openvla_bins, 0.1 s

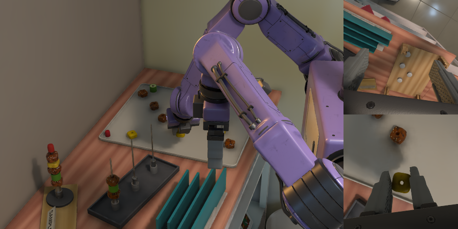R 27 46 1737, -6 40 92, 99 -10 11, 29. L 90 65 1131, 3 83 56, -11 56 -82, 94. Base. Camera 1089, -3 -83 -56

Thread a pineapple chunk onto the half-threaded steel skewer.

122 119 112 127 120 123 71 128 128 128 128 128 128 255 128 128 128
